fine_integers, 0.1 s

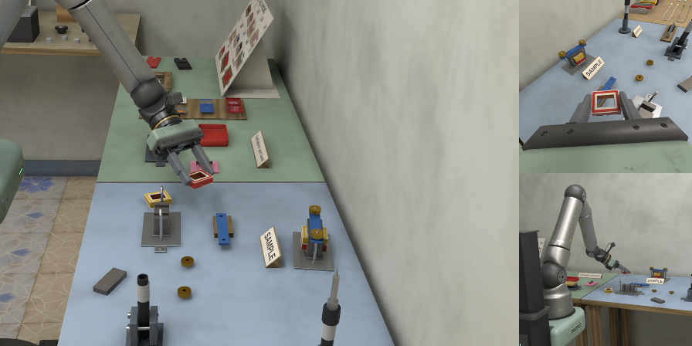R 563 -121 110, 48 -67 -57, -81 -58 0, 50. Base. Camera 521 -1329 746, 13 88 -46, 99 -11 6
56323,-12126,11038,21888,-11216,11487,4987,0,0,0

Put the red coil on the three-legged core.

54539,-13168,11039,20593,-12685,10807,3976,2,-8,0
